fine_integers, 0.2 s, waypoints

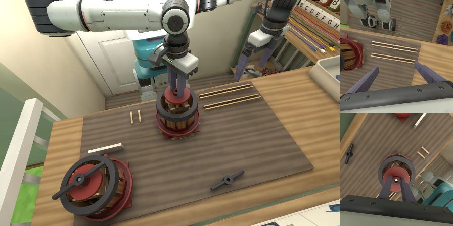R 430 -18 234, 0 0 -100, -88 -47 0, 29. L 402 300 220, 0 0 -100, -28 96 0, 128. Base. Camera 788 -118 664, -53 10 -84, 26 96 -5
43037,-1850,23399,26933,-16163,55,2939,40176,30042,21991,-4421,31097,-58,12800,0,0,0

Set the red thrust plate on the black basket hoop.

42925,-1852,22096,26933,-16154,56,33,40145,30047,21999,-4420,31094,-56,12800,-1,-4,3
